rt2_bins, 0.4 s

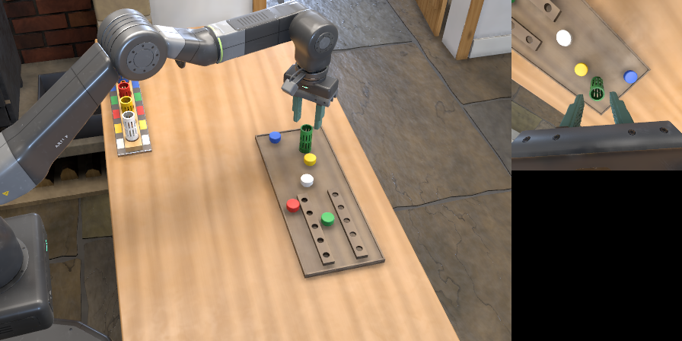R 787 125 101, 0 0 -100, -69 73 0, 41. Base. Camera 359 -895 1040, 20 68 -71, 96 -28 0

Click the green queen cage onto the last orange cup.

0 128 129 97 128 128 128 159 128 128 128
